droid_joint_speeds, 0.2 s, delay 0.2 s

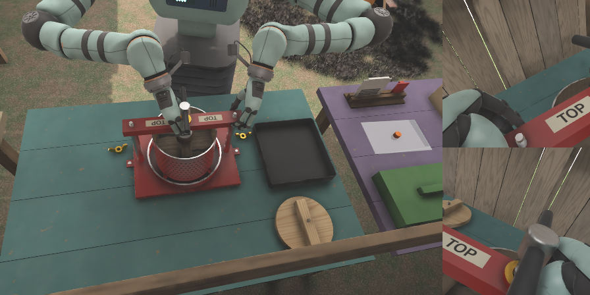R joints 73 42 -57 110 74 -80 102, 505 13 170, -7 41 -91, 99 17 0, 24, tips 13 18 104, 18 59 105, 3 50 105. L joints 74 71 -62 130 74 -82 129, 479 136 188, 10 -41 -91, -97 -24 0, 31, tips 13 -14 104, 19 -57 105, 3 -58 105. Torso joints 255. Base. Camera 931 62 775, -52 6 -85, -5 99 10

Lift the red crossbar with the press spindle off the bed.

[0.14, 0.04, 0.05, 0.01, 0.19, -0.10, 0.04, 0.92, 0.006, 0.040, -0.026, 0.002, -0.027, -0.015, 0.001, -0.013, -0.008, 0.16, 0.05, 0.06, 0.00, 0.25, -0.07, -0.02, 0.79, 0.000, 0.000, 0.000, 0.000, 0.000, 0.000, 0.000, 0.000, 0.000, 0.001, 0.000, 0.000, 0.00]
